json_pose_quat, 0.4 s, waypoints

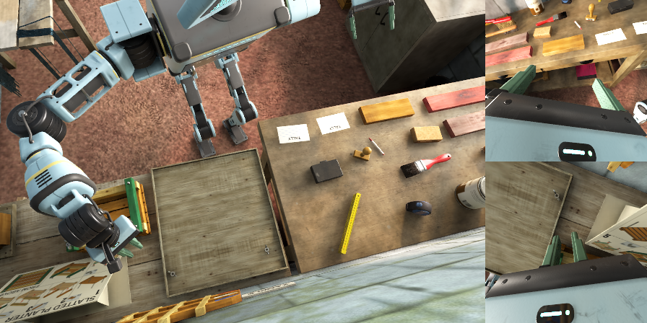R 583 -483 138, 28 10 -96, 34 -94 -1, 22. L 255 520 183, 81 -11 -58, -39 -84 -39, 110. Base. Camera 730 -250 964, -28 17 -94, 44 90 3
{"right": {"position": [0.583, -0.483, 0.138], "rotation": [0.028, -0.974, -0.168, -0.147], "gripper": 0.022}, "left": {"position": [0.255, 0.520, 0.183], "rotation": [0.082, -0.844, 0.273, -0.453], "gripper": 0.110}, "base": [0.000, 0.000, 0.000]}

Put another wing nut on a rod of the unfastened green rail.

{"right": {"position": [0.679, -0.440, 0.054], "rotation": [0.061, -0.931, -0.313, -0.179]}}
